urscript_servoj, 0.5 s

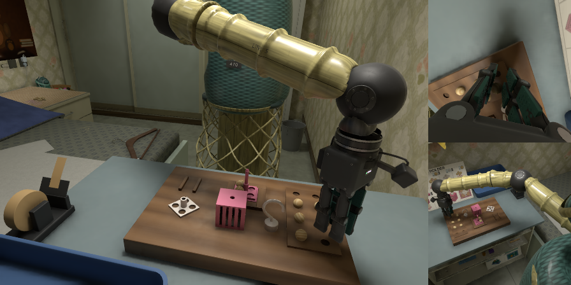R joints 97 -14 69 54 -72 -76 11, 802 343 98, 1 0 -100, 81 -59 0, 21. Torso joints 620. Camera 1222 244 417, -87 -27 -41, -30 95 2
servoj([1.6862, -0.2383, 1.2124, 0.9437, -1.2517, -1.3284, 0.1840])
rq_move(208)
set_torso([0.620])

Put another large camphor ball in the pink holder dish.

servoj([1.7787, -0.0147, 1.2370, 1.3408, -1.2839, -1.2989, 0.0744])
rq_move(217)
